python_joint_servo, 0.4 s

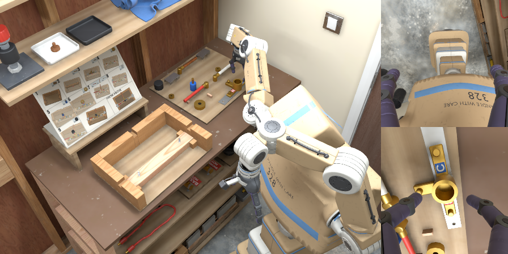R joints 49 127 -115 52 -49 54 -70, -173 -752 103, 0 0 -100, -18 98 0, 63, tips 0 -40 146, 0 40 147. L joints 170 -11 -124 76 -66 86 -100, 280 45 395, 0 0 -100, 0 -100 0, 126, tips 0 75 146, 0 -74 147. Torso joints 487. Base. Camera 674 590 1446, -26 -62 -74, -90 43 -4
right.servo_j([0.856, 2.216, -1.999, 0.914, -0.858, 0.940, -1.219])
right.gripper.move(0.063)
right.move_thumb(0.000, -0.040, 0.146)
right.move_index(0.000, 0.040, 0.147)
left.servo_j([2.959, -0.196, -2.172, 1.320, -1.156, 1.505, -1.744])
left.gripper.move(0.126)
left.move_thumb(0.000, 0.075, 0.146)
left.move_index(0.000, -0.074, 0.147)
torso.move(0.487)
base.move(0.000, 0.000, 0.000)

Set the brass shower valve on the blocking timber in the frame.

right.servo_j([0.962, 2.212, -2.048, 0.960, -0.838, 0.840, -1.198])
right.gripper.move(0.064)
